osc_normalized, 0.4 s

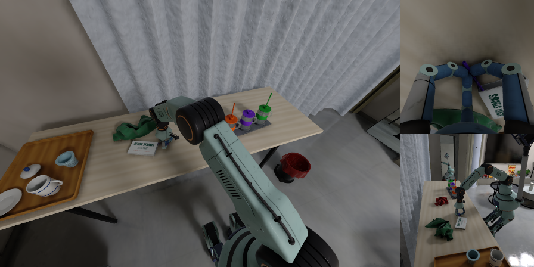R 573 238 779, 2 6 -100, -26 96 6, 3, tips 0 -7 131, 12 7 132, -6 3 132. Base. Head -18 50. Camera 49 186 1451, 61 -20 -77, -31 -95 0

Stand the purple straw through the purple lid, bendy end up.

[-0.006, -0.018, 0.017, -0.026, 0.007, 0.001, 1.00, 0.000, 0.000, 0.000, 0.000, 0.000, 0.000, 0.000, 0.000, 0.000, 0.000, 0.000, 0.000, 0.000, 0.000]
